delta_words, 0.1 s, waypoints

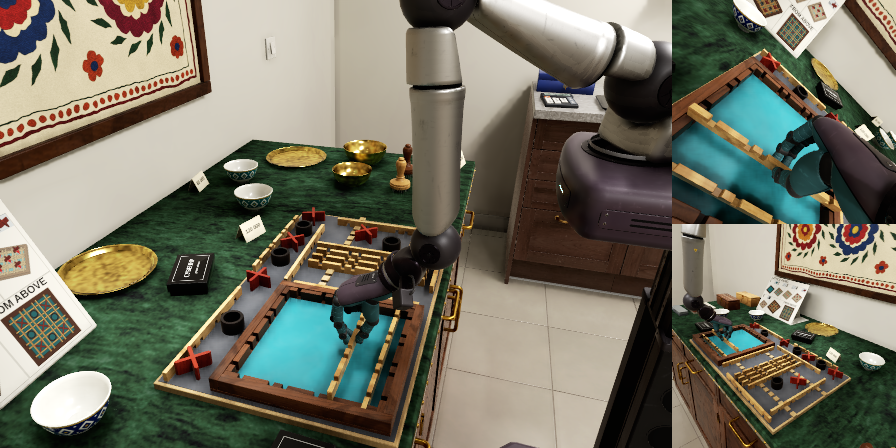R 27 582 706, -5 100 6, -95 -6 29, 3, tips 15 37 124, 24 55 125, 7 54 125, -10 43 56, -21 40 55. Base. Camera 643, 0 46 89, 100 1 0

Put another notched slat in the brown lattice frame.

R down 6 tipaway 0 close 3t501516494i498493497m499491495r500500500l500501500 B500500500
